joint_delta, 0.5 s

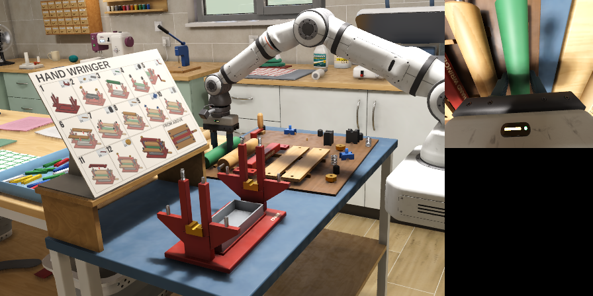R joints -1 59 64 0 57 -94, 754 17 34, 0 0 -100, 100 10 0, 45. Torso joints 544. Base. Camera -148 1259 528, 56 -77 -30, -82 -57 -6

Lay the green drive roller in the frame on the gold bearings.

R496423508500568504490 B500500500
